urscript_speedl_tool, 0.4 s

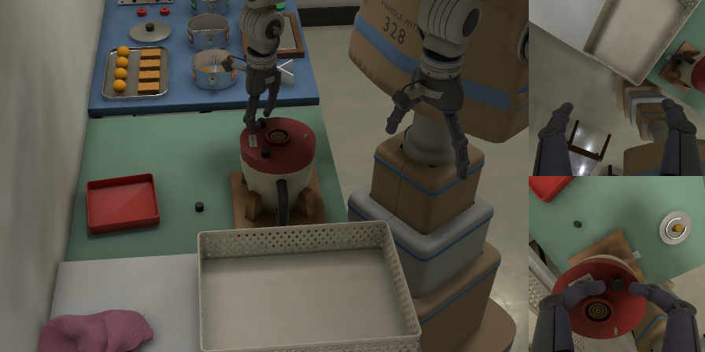R -7 915 1245, 0 100 0, 44 0 90, 30, tips 0 -23 130, 0 23 131. L 256 722 912, 0 100 0, -63 0 78, 126, tips 0 75 146, 0 -74 147. Base. Camera 1103, 0 65 76, 100 0 0

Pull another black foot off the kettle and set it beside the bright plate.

speedl(in_tool([0.001, 0.001, 0.023, 0.00, 0.00, 0.00]), a=5) # right
rq_move(217) # right
set_thumb([0.000, 0.010, 0.000]) # right
set_index([0.000, -0.015, 0.000]) # right
speedl(in_tool([0.000, 0.000, 0.000, 0.00, 0.00, 0.00]), a=5) # left
rq_move(0) # left
set_thumb([0.000, 0.000, 0.000]) # left
set_index([0.000, 0.000, 0.000]) # left
set_base([0.000, 0.000, 0.000])
